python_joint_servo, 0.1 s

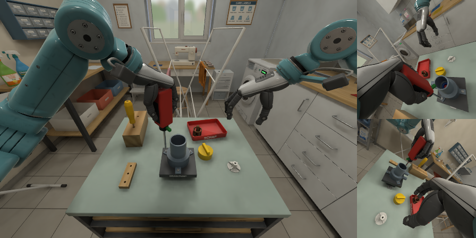R joints 116 55 -80 99 113 -75 -17, 515 -200 1065, 0 0 -100, 43 90 0, 66, tips 15 7 125, 24 88 126, 7 87 125. L joints 97 24 -48 107 74 -96 30, 498 42 1095, 3 -3 -100, -70 71 -5, 36, tips 14 -19 124, 23 -70 126, 7 -71 125. Torso joints 213. Base. Head 0 35. Camera 197 0 1283, 82 0 -57, 0 -100 0
right.servo_j([2.024, 0.957, -1.391, 1.727, 1.969, -1.302, -0.304])
right.gripper.move(0.066)
right.move_thumb(0.015, 0.007, 0.125)
right.move_index(0.024, 0.088, 0.126)
right.move_middle(0.007, 0.087, 0.125)
left.servo_j([1.699, 0.413, -0.836, 1.872, 1.296, -1.681, 0.518])
left.gripper.move(0.036)
left.move_thumb(0.014, -0.019, 0.124)
left.move_index(0.023, -0.070, 0.126)
left.move_middle(0.007, -0.071, 0.125)
torso.move(0.213)
base.move(0.000, 0.000, 0.000)
head.move(-0.001, 0.612)

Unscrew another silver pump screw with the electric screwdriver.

right.servo_j([2.022, 0.958, -1.392, 1.728, 1.969, -1.301, -0.305])
right.move_middle(0.006, 0.088, 0.125)
left.servo_j([1.690, 0.457, -0.805, 1.968, 1.334, -1.713, 0.572])
left.gripper.move(0.021)
left.move_thumb(0.017, -0.045, 0.118)
left.move_index(0.021, -0.057, 0.122)
left.move_middle(0.006, -0.058, 0.121)
